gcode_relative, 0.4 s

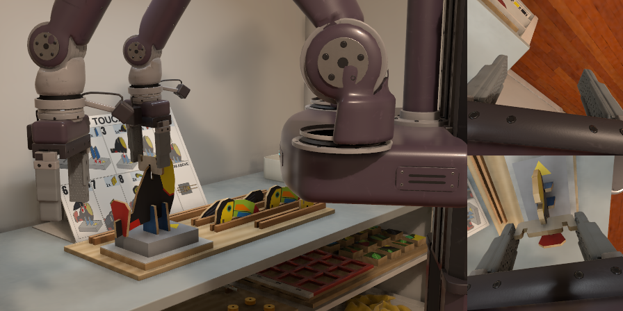R 448 -260 997, -3 -5 -100, -82 57 0, 75. L 452 174 1017, 0 0 -100, 0 100 0, 94. Base. Camera 73 1065 1267, 15 -97 -19, -99 -15 0

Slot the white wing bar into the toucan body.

T1 G91 G1 X0.0 Y-0.3 Z-9.9 A0.0 B0.0 C0.0 S64.9
